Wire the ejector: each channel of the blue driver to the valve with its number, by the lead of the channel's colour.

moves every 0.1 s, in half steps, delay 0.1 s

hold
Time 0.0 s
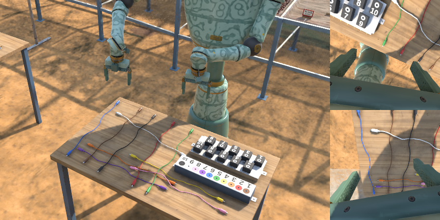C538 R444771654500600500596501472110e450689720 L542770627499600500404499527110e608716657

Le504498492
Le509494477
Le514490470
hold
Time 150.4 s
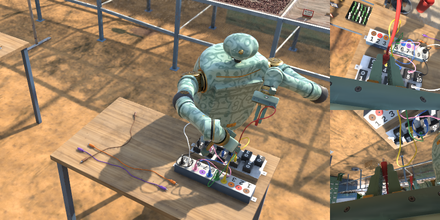C538 R576765526559574533442509581012e523742575 L607766573467575442410493543011e688757620

R504496499513508494500 L508494494483508501500
R506522498516510494500 L509518492483508501500
R503562495512508495500 L506560495488506502500
R502596493507504496500 L503598497493504501500e513596513
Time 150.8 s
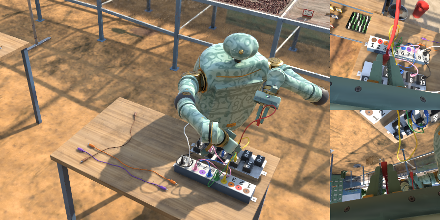C538 R577765526564568537448503585012e524744574 L608766572463568436412498548011e691762621

R500614494 L502616499e508606519
R502618499502502499500 L501616502497502500500e505602525
R501616502502502499500 L500616503
R503610503502502499500 L497610500497500500500
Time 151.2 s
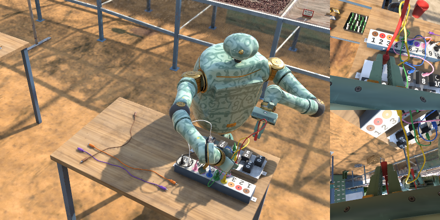C538 R578788524566565538449500586012e519757572 L609789571462565435413499550011e693784625

R513594510 L495594494
R525576518 L493574488
R536556522 L489552481
R541540523 L486536477
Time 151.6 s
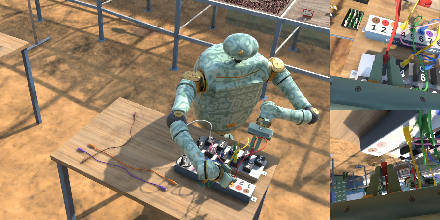C538 R581810526566564538450500587012e517768572 L608810569462564434413500550011e692800631

R534526521 L487524482
R523514515 L493512488
R509506508 L496504495
R503500503
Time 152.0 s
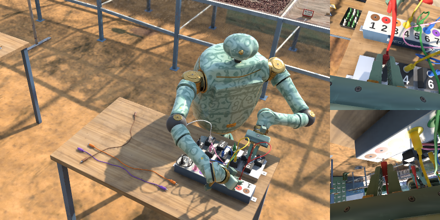C538 R588816530566565538450500587012e517772572 L605816565462565434413500550011e689803630

hold
L500498500500502500500
hold
hold
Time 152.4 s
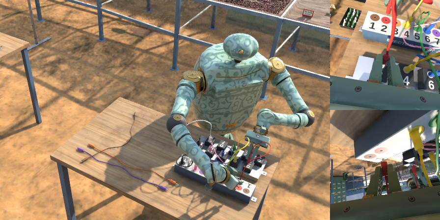C538 R589817531566564538450500587012e517772573 L605816565461564434414500550011e689803630

hold
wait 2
R500500500 L500500503
R501508502 L503506503
R501516502 L504512502
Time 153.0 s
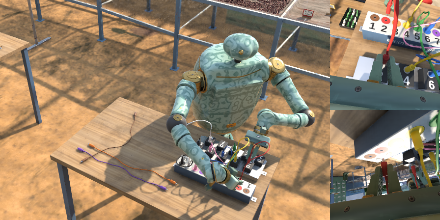C538 R589817530566564538450500587012e517772572 L605816565461564434414500551011e689803630

R501516502 L501514502
R501516502 L500514503
R501516502 L501516502
R500518500 L500520500
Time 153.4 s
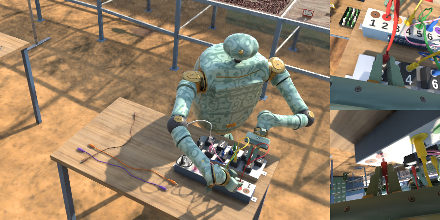C538 R589820530566564538450500587012e518774572 L606819565461564434414500551011e689805632

R500520500 L498522501
R500524500 L500524500
R500524500 L500526500
R501526502 L500524500
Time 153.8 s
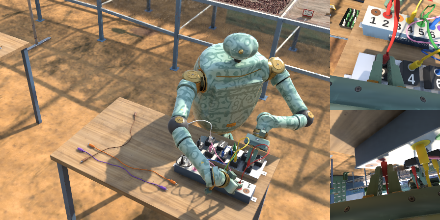C538 R589823531567564538450501587012e519775572 L606822565461563433414500550011e689807634

R500522500 L498524501
R500526500 L498528501
R500530500 L498532501
L500530500
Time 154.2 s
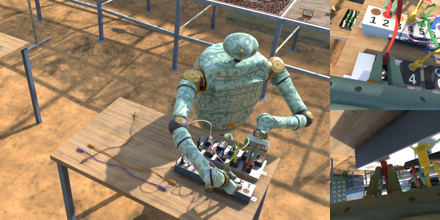C538 R589824531568563538450501587012e520776572 L606823565461562432414501550011e689808634

R500516500 L500518500
R500506500 L500506500
R500502500 L500504500
hold
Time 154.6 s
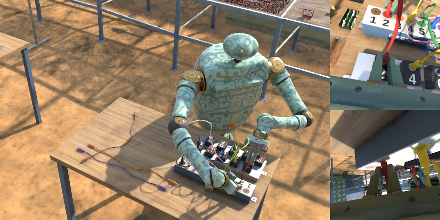C538 R589824531568563538450501587012e519776572 L606823565461563433414500550011e689807634

hold
hold
hold
hold
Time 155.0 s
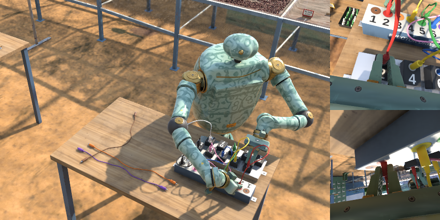C538 R589824531567564538450500587012e519776572 L606823565461564434414500551011e689807633

hold
L500500500500500500500
hold
hold
hold
R498502501500500500532 L500500500500500500533
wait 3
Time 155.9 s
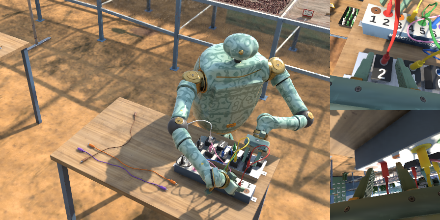C538 R589824531567564538450500587044e519776573 L606823564461564434414500551044e689807633

R497498500 L501498504
R491492495 L504496507
R481484490 L506490513
R467472483 L511480522
